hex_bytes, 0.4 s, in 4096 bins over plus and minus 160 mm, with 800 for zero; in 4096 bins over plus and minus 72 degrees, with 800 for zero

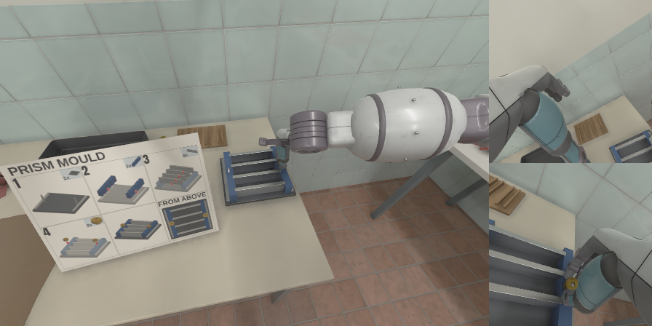R 129 502 451, -1 100 0, 9 1 100, 18, tips 19 37 153, 30 75 154, 5 76 155. L -36 -13 463, 0 100 0, 20 0 -98, 119, tips 22 14 152, 30 -130 154, 6 -130 154. Base. Head -11 49. Camera 576, 0 75 66, 100 0 0

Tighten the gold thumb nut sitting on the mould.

7F88187F57F87FFA67F978138027FE800800800800800800800800800800800800000800800800800800800800800800800800800800800
